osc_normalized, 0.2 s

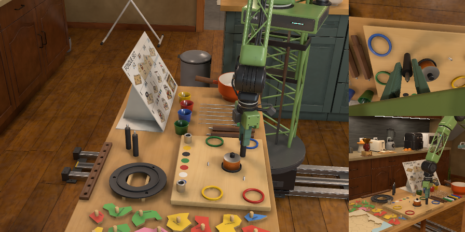R 921 153 76, 0 0 -100, 77 63 0, 25. Base. Camera 2158 504 885, -78 -39 -49, -45 89 0

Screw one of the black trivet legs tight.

[0.000, 0.000, 0.002, 0.000, 0.000, -0.250, 0.76, 0.000, 0.000, 0.000]
